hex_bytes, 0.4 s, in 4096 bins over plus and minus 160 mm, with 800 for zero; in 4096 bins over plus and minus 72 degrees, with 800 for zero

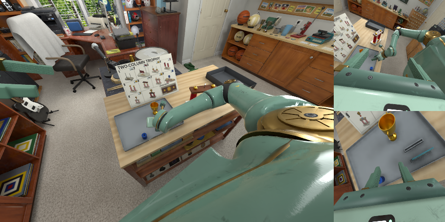R -66 515 362, -27 80 54, 96 18 20, 50. L -268 131 203, 85 37 39, 47 -15 -87, 110. Camera 619, 0 76 65, 100 0 0

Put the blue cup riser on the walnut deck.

69163D8398A380F6568BC800800800800800800000
